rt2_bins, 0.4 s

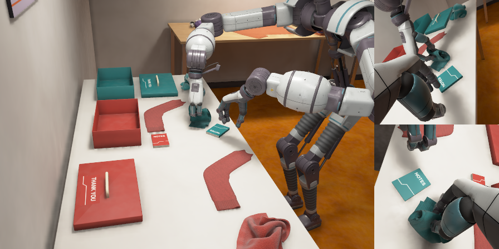R 717 1 69, -22 -37 -90, 47 77 -43, 6, tips 22 46 152, 30 73 154, 6 72 153. L 640 209 102, 1 0 -100, -46 89 -1, 41, tips 21 -28 154, 30 -88 155, 6 -89 155. Base. Camera 1267 1401 789, -29 -83 -47, -95 32 2

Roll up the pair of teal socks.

0 134 139 120 108 140 135 255 128 128 128 128 128 128 128 128 128 128 128 128 128 128 128 168 128 128 128 128 128 128 128 128 128 128 128 128
